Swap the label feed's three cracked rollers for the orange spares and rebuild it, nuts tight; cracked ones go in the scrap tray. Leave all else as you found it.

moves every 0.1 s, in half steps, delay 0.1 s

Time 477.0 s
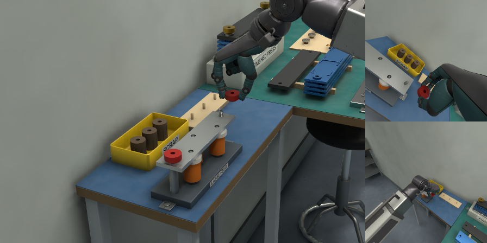C526 R519609504500600501413500549023t515528622i524567623m506566622r492528565l483531557e565567481

R479502468t501515495i499492498m500493497
R491508487t502521492i498489497m500490496
R499508499t503526490i498486497m500488495
Rt503528488i498485496m499487495
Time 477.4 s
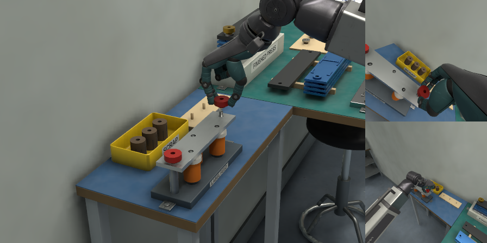C526 R515609497500600500413500548023t515528621i523566622m506565622r492529564l483531557e562567478

R501502504t503528488i498484496m499486494
Rt503526489i498485496m500487495
Rt502523491i498486496m500489495r499500498
Rt502521493i498488497m500490497
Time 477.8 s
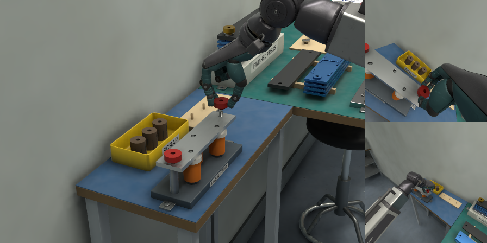C526 R515610497500600500412500548022t515529621i524567623m506565622r492529564l483531557e563568478

Rt501518494i499490498m500491497
Rt501516495i499491498m500492498
Rt501514495i499492498m500493497
R500502503t501512497i499493499m500494498
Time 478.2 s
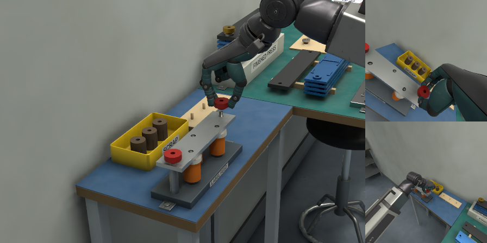C526 R515610497500600500412500548023t514528621i524567623m506566623r492529564l483531556e563568478

R500504503t501511497
R500508506t502515495i499491498m500493497r500500499
R498510507t502515495i499492498
R498510507t502513496i499493498m500494498
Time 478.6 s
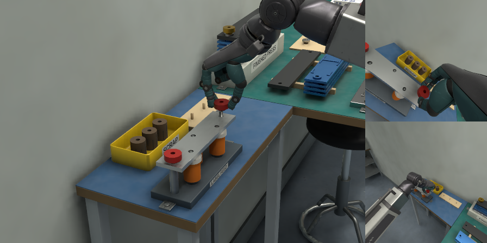C526 R515611498500600500412500548023t515528621i524566623m506566622r492529564l483531556e562569478

R500508503t502515496
R501506501t502518494i498491498m500492497
Rt502520493i498489497m499491496
R501500501m499490496
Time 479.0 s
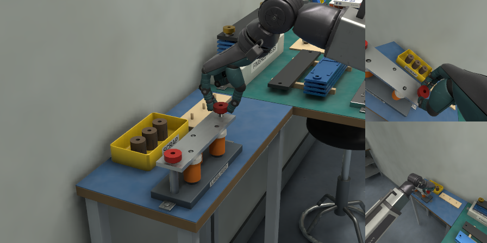C526 R515613498500600500412500548023t515528621i524567623m506566622r492529564l483531557e562570478

hold
Rt502521492i498488497
Rt502517494i499491498m500492497
R501502501t501506498i500497499m500497499r500500499
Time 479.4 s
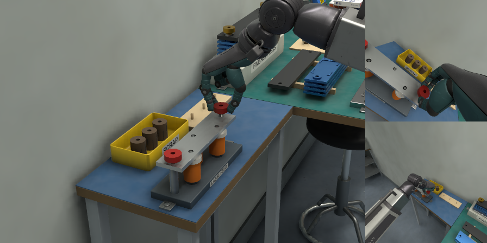C526 R515613498500600500412500548023t515528621i524566623m505565622r492529564l483531557e562570478

R501504501t500499500i500501500m500501500r500500499l500500499
R500504503r499500500l499500500
Rt500499500r499500500l500500501
R491500508t500499500i500501500m500501500r500500501l501500501
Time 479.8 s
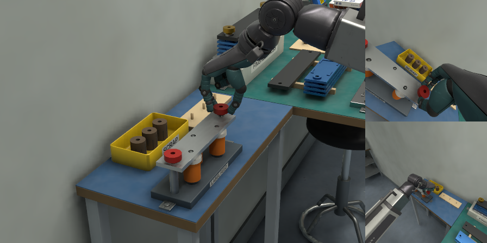C526 R515614498500600500412500548026t514526621i524568623m505567622r491529564l482531556e562571478

R481500512t500497500i500503500m500503500r501500500l501500500
R469502501t501494500i500507500m500508500r500500503l500500502
R461502492t501497499i500507500m500508500r500501507l500500508
R457502500t503502499m501506500r500501505l500500506
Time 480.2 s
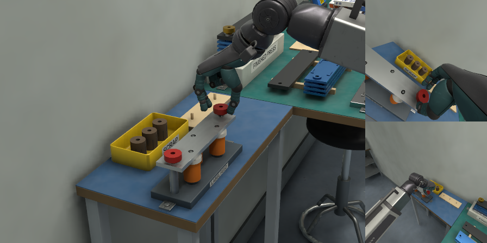C526 R510613498500600500412500548044t513514622i524573623m505573622r492529566l482531558e557570479

R459504518r500500503l500501508
R475502535t499505499i500501500r499501503
R495500545t496505499l500502504
R517500543t493505499r500501503l500501502
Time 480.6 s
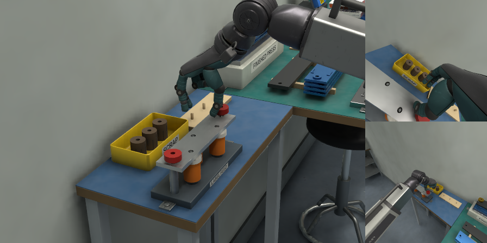C526 R503614502500600500413500549044t523517621i524576623m506577622r492530573l482531566e551570483

R535502533t490500500r500501503l500501502
R542504508t490494501r500501503
R542502487t493491502r500501503l501500502
R526502469500500500500t496490502l501500503
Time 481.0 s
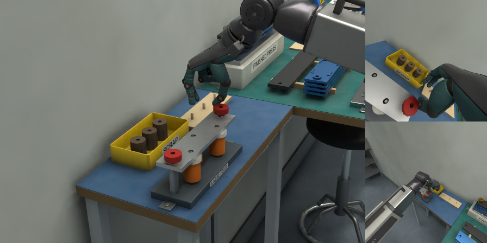C526 R510614506500600500413500549036t512525620i524577623m506577622r492531577l481533568e558571485

R505502461t500492501
R483500466t503495501
R467500475t506498501
R460502498t508502500
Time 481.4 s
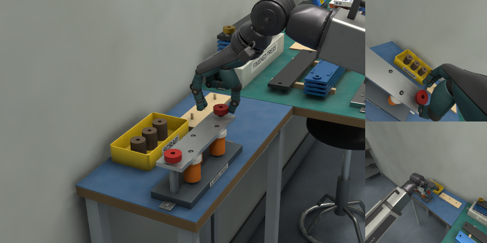C526 R509614498500600500413500549051t509510623i524577623m506577622r492532579l482532571e557571478

R459502518t508506499
R474502537t503509499
R493500546t498508499
R517500543t493508499
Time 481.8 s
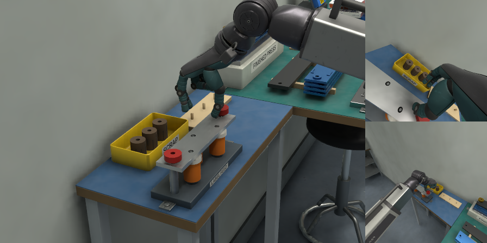C526 R503614502500600500413500549047t524515622i524577623m506577622r492532579l482532571e551570483

R535502533
R542502511t487495500
R540502488t490490501
R526502469t495488502
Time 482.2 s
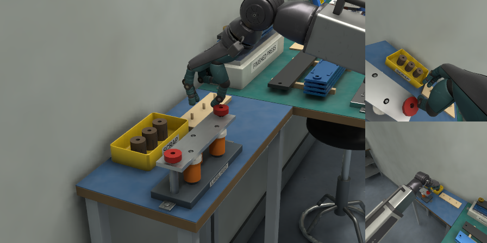C526 R510614506500600500413500549034t513528620i524577623m506577622r492532579l482532571e558571485

R508502461t499488502
R485502465t503491502
R467502475t506495501
R459500499t507500500
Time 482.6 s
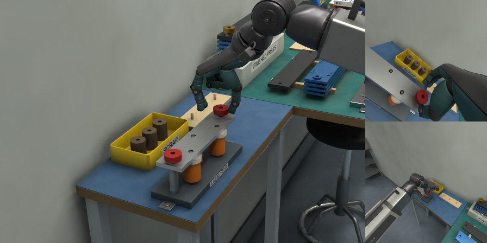C526 R510614498500600500413500549050t508512622i524577623m506577622r492532579l482532571e557571478

R459500520t507504500
R474502537t503508499
R493500546t498509499
R516500545t493509498
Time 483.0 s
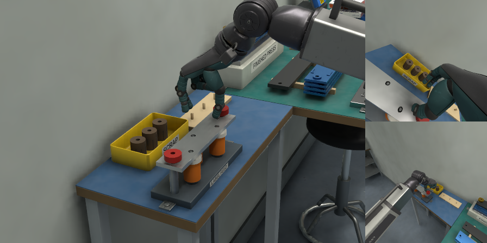C526 R503614501500600500413501549050t525512622i524577623m506577622r492532579l482532571e551571483

R533502535t490505499
R543502512t488497500
R542502490t488490502
R526502469t492487502
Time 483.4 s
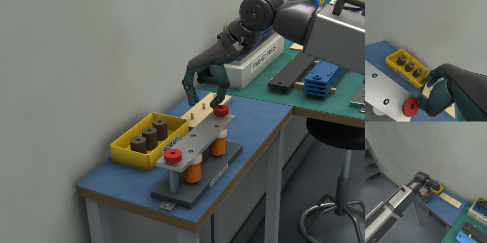C526 R510614506500600500413500549033t515529619i524577623m506577622r492532579l482532571e558571485

R507502459t496487502
R485502465t502490502
R467502475t506495502
R459502496t509499501
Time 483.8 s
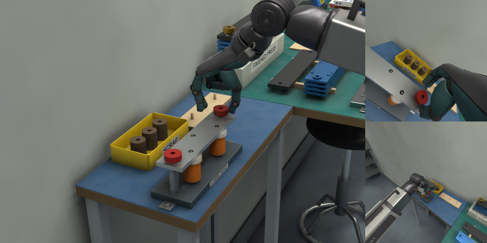C526 R509614498500600500413500549052t506510622i524577623m506577622r492532579l482532571e557571478

R459502518t510505500
R472502538t505508499
R490500546t500510498
R499500535t494510498
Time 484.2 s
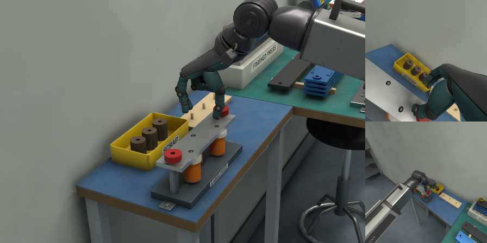C526 R503615501500600500413501549050t525512623i524577623m506577622r492532579l482532571e551571483

Rt491506499
Rt489501500
Rt490498500
Rt491496500
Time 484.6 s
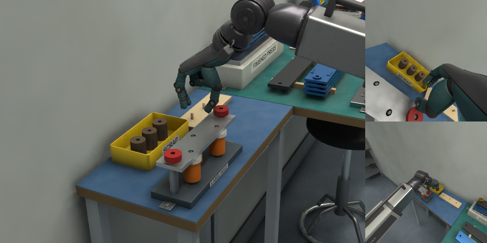C526 R503615504500600500413500549038t518524621i524577623m506577622r492532579l482532571e551571485

Rt493495501
Rt496493501
R515500511t497493501
R531500520t499492501
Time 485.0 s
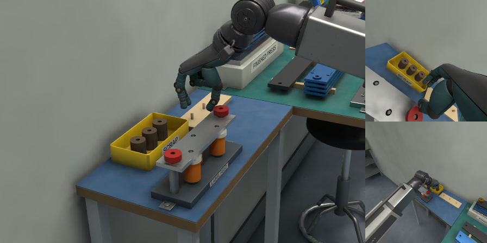C526 R503615505500600500413500549039t512523621i524577623m506577622r492532579l482532571e552571485

R541500509t500491501
R540500491t501490501
R527500473t502494501
R511500464t504497501
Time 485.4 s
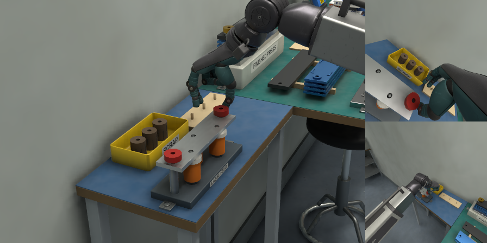C526 R511615505500600500413500549047t511515622i524577623m506577622r492532579l482532571e559571483

R489500467t503502500
R470500476t503504500
R461502495t502505499
R460502515t502507499
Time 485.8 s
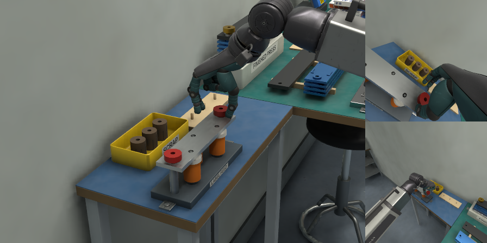C526 R508615498500600500413500549050t514512623i524577623m506577622r492532579l482532571e555571478

R471500534t500509499
R489500548t498508499
R513500547t494507499
R533502537t491502499
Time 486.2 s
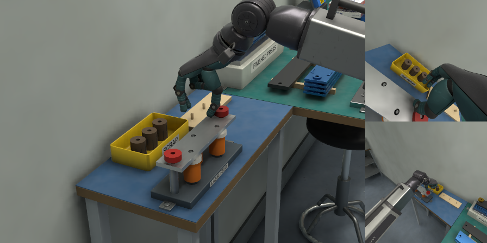C526 R503615504500600500413500549039t522523621i524577623m506577622r492532579l482532571e552571485

R543502515t491496500
R544500493t494493501
R531500472t498492501
R514500458t501494501
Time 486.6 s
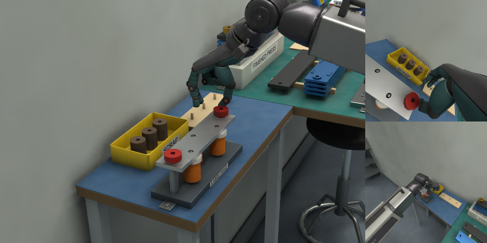C526 R512615505500600500413500549039t511522621i524577623m506577622r492532579l482532571e560572483

R508500466t503495501
R511498482t505498501
R512498495t503500500
Rt502502500
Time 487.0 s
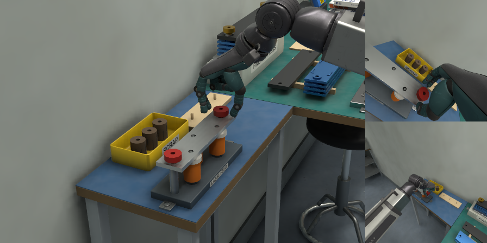C526 R514615498500600500413500549045t514516622i524577623m506577622r492532579l482532571e562572478

hold
hold
Rt500502500i500498500m500498500
Rt500505500i500494500m500495500
Rt500508500i500491500m500492500
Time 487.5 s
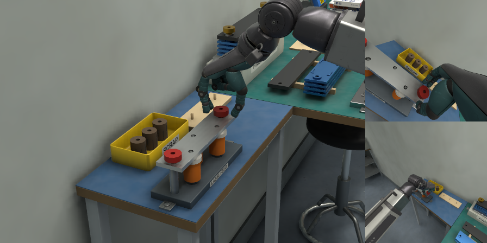C526 R514615498500600500413500549042t515519622i524575623m506576622r492532579l482532571e562572479

Rt500506500i500495500m500496500
Rt502520494i499492498m500491497r500499497l501500498
Rt500499500i500500501m500499500r500500499l500500501
Ri500503501m500498501l500500501
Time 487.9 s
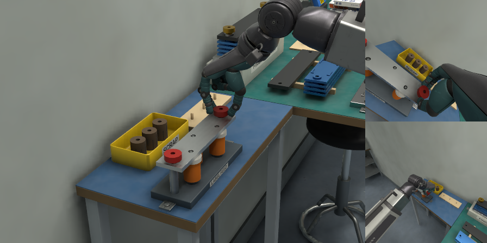C526 R515615498500600500413500549025t515528621i524568622m506567621r492531578l482532570e562572478

Rt502521493i499490498m499492498r500499498l500500499
Rt506544476i497475491m499478490r500499496l501499496
Rt507548470i497473489m499475487l502499496
R500500503500514500500t506541477i497478492m499480490r500499496l502500496
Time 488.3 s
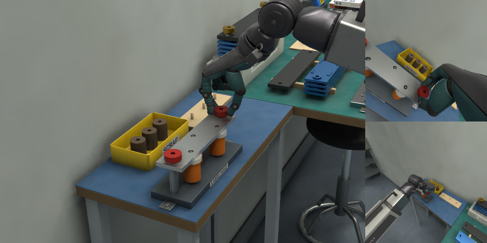C526 R515615498500600500413500549021t515529621i524566623m506565622r492531575l482531567e562572479

R499500501500552500500t506537481i495481494m499483492r500499496l502500496
R499500501500582500500t508532485i493485496m500486494r500499496l501499496
R499500501500594500500t508525490i496488497m501490496r500499496l501499496
R497500503500596500500t506518494i498491498m501493498r500499496l500499496
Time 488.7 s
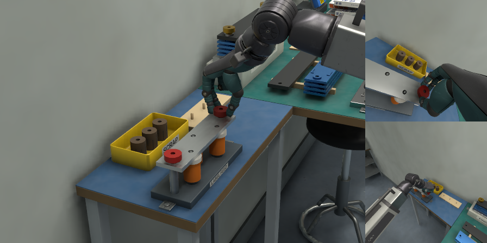C526 R515615498500600499450501586021t514530621i524567623m505565622r492530571l484530562e555571469

R497500503500594500500t505513496i498494499m501496499r500499496
R498500504501580499500t505509497i498496499m501498499r500499496l500500498
R498500504501544499500t506508498i499497499m501498499r500500496
Rt507509498m500497499l500501499
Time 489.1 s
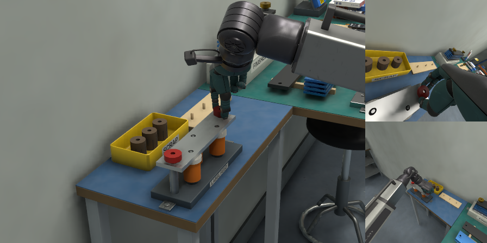C526 R515615498500600500501500600024t512528621i523567623m506566622r492528566l483530558e541571465

Rt508516496i499494499m500494498
R497500503500502500500t509525491i498489498m499489496r499501498l501501501
Rt510529488i498486497m499487495l501500501
Rt510527489i498487497m499488495r500500498l501500500
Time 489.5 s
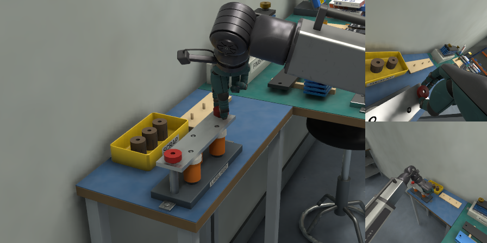C526 R515615498500600500502500600022t511529621i523567623m506566622r492529565l483531557e541571465

Rt510524491i498489497m500490496
Rt511521493i499491498m500492497
R498500504500512500500t511516494i499493498m500494498
R498500504500538500500t511514496i499494499m500495499
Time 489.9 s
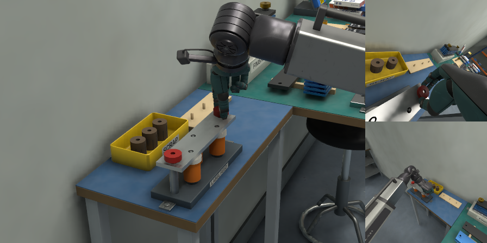C526 R515615498500600500506500600023t512528622i524566623m506565622r492529565l483531557e540571465

R497502503500548500500t509513496i499495499m500496499
R496500504500530500500t510514496m500495498
Rt510514496
R498502504500504500500t510513496
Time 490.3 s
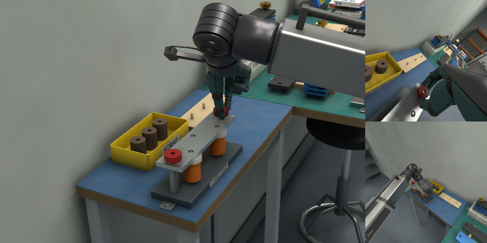C526 R515614498500600500527500596023t511528621i524567623m506566622r492529565l483531557e534571465

Rt511514496m499494498
Rt512516495i498493499m499493498
Rt512518494i498492498m499492497
hold
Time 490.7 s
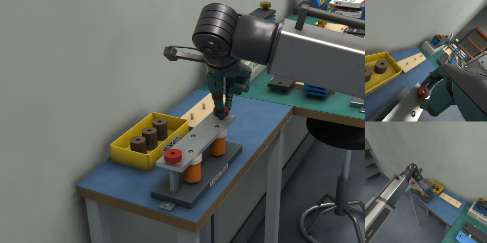C526 R515615498500600500528500596023t511528621i523567623m506566622r492529565l483531557e534571465

Rt512517494i499493498m500493497
Rt507510497i499496499m500496498
Rt501502500i500499500m500499500r500500499
Rt500499500i500501500m500501500r500501500
R498500504500500500500r499500500
R500500503500486500500t502499500i500501500m500501500r500500499
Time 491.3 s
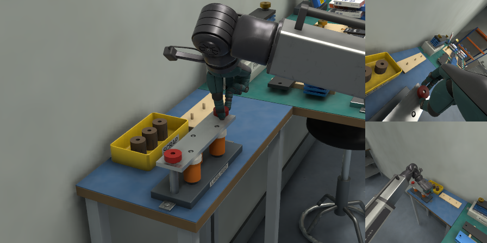C526 R515615498500600500528500596026t510527621i524568623m506567622r493529565l483531557e534571465

R500500503500454500500i500501500m500501500r500500499
R500500503499428501500t502496500i500504500m500504500
R501500501499418501500t503492500i500508500m500508500r500500504l500500502
R501500501500416500500t503490500i500510500m500510500r499501507l499500508
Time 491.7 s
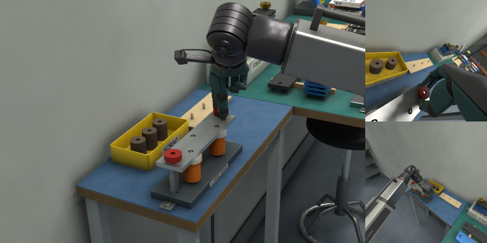C526 R514615498500600499481501598035t512522622i524572623m506572622r493529566l483531557e546571466

R503498503500416500500t502493500i500507500r499501505l499500506
R501498504500416503500t501497500r499500503l499501509
R500500503500416503500r500501503
R501498501500428503500r500501503l500501506
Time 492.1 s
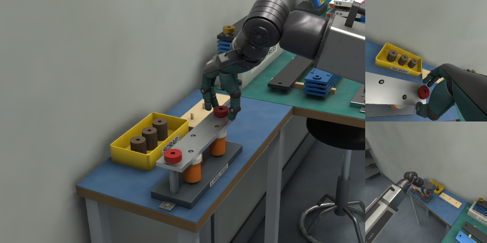C526 R514615498501600500431501572048t514516622i524579623m506579622r492530572l482531565e559572474

R503498503500462503500r500501503
R501500504r499501503
Rl501501502
hold
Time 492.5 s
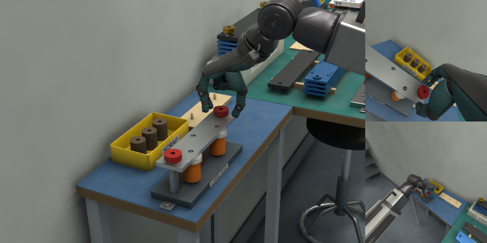C526 R514615498500600500415500553048t514516622i524579623m506579622r491531577l482531570e562572477

Rt501502500i500497500m500498500r500500501
Rt501506500i500494500m500495500
Rt500509500i500491500m500492500
Rt500510500i500490500m500490500
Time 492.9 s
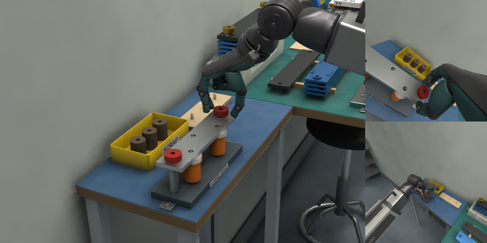C526 R514615499500600500415500553037t515521622i524573623m506574622r491532578l482532570e562572477

Rt500508500i500497500m500496500
Rt500502500i500496500m500497500
Rt500504499
Rt503527488i498485496m500486495r500499496l501500498
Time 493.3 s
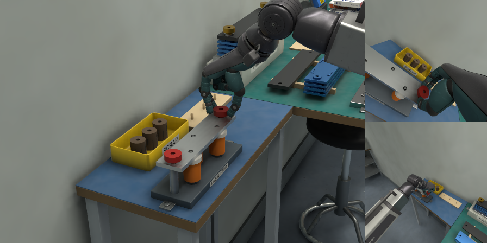C526 R514615498500600500415500553027t515526622i524568623m506568622r491532578l482532570e562572477

Rt507544474i497475491m499477489l502499496
Rt507544473i496474491m499478489r500499496
R500498503499512499500t506542476m500480491r500499496l502499496
R500498503499548499500t506538480i496477493m501484493r500499496l501499496
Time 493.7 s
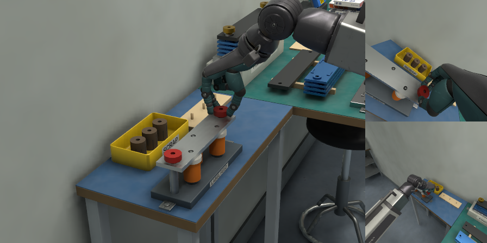C526 R515615498500600500417500556021t514530621i521567623m505564621r491531574l483531566e562572477

R499500501500578500500t505532485i500480495m501487495r500499496l501499496
R499500501500590500500t506525490i501485496m500490496r500499496l501500496
R500500503500590500500t510517495i500491498m501493498r500499496l501500496
R501500504501592499500t513511497i499495498m500495498r500499496
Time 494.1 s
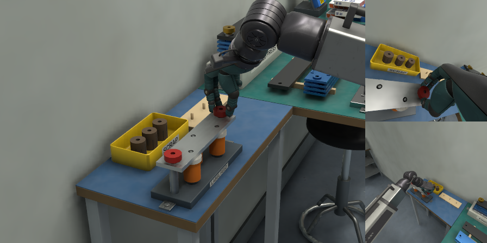C526 R514615498499600500467500594020t506530620i525564623m507566622r492529570l483530560e550571467

R500500503500578497500t514507498i498498499m499497499r500499496l500500498
R497500500499542499500t513505499m499499499r500500496l500501498
Rm500501501l500501499
Rt515508498i499494499m500499500
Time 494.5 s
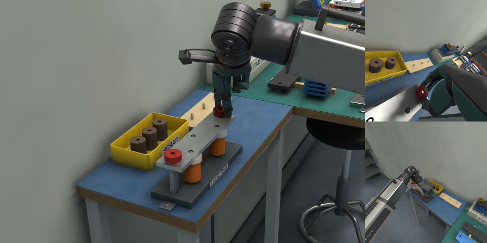C526 R515615499500600500503500600020t506530620i524566622m506564621r492529566l483531557e542571465

Rt517515496i499491499m500496499r500501498l501500501
Rt512521493i498488498m500493497r500500497
Rt508521492i498488497l501500500
Rt507517494i499489497m500495498
Rt507514496i499491498m500497499
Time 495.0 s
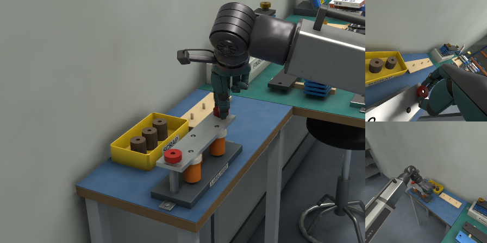C526 R515615498500600500503500600022t515528621i523566623m506564622r492529565l483531556e541571465

R494500503500510500500t507513496i499492498
R494500503499536501500
R494502503499546501500t508513496i499493498m500497499
R497502503500530500500
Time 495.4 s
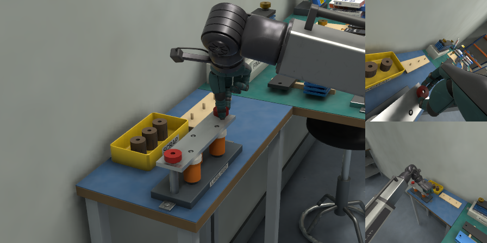C526 R515615498500600500524500597023t512528621i523566623m506565622r492529564l483531556e535571465

R497500503t511516495i499492498m500494498
Rt512519494i498490498m500492497
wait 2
Rt513518494m499492497
Rt512516495i499491498m499493497
Rt511515495i499492498
Rt507509498i499495499m500496499r500500499
Rt501502500i499499500m500499500r500500499
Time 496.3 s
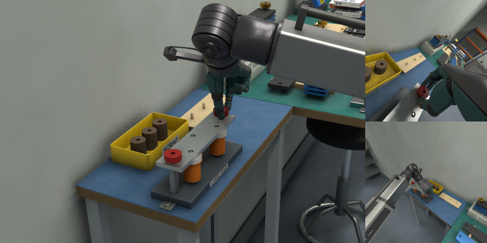C526 R515614498500600501528499596024t511527622i523566623m506566622r492529565l483531556e534571465

Rt500499500i500501500m500501500r499500500l499500500
Ri500501500r499500500l499500500
R500502503t502500500i500501500m500501500r500500499l501500500
Rt502500500i500501500m500501500r501500500l501500500
R500492503t502496500i500504500m500504500
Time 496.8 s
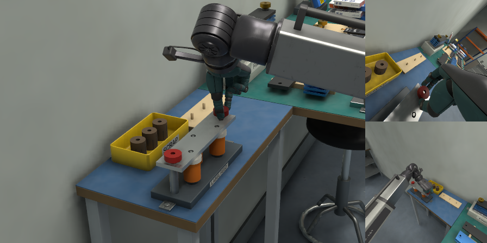C526 R514615498500600500529500596027t511526622i523568623m506567622r492529565l483531556e534571465

R500474503t503492500i500508500m500508500r500500504l500500506
R503452500500492500500t503489500i500511500m500511500r499499506l500500505
R505434493500476500500t502489500i500511500m500512500r499502508l500501509
R509432486499462499500t501490500i500511500m500512500r499502506l500501505
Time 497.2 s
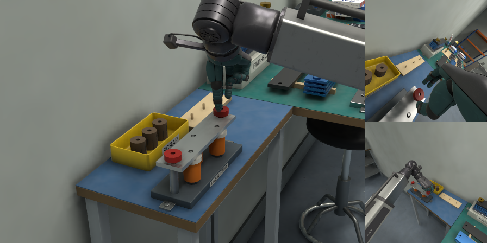C526 R515603497500600500516500599053t515513622i524581623m506581623r492529572l483531563e536562464

R511446482499450499500t500490500i500511500m500511500r500501503l500500505
R512460481499444501500t500493500r500501503l500500505
R514466480499442501500r500501503
R514470480500442500500
